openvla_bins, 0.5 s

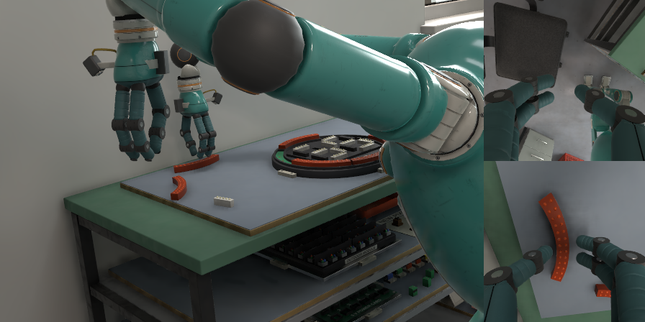R -105 -26 1610, 12 97 21, 60 10 -79, 28, tips 0 -23 146, 12 22 147, -12 22 147. L -133 -21 933, 7 97 23, 35 -24 91, 24, tips 0 21 145, 12 -20 146, -12 -20 146. Base. Camera 463, -9 -96 -27

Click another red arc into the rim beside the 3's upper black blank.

128 143 133 128 125 127 55 128 128 128 128 128 128 128 128 128 128 128 128 128 128 128 47 128 128 128 128 128 128 128 128 128 128 128 128
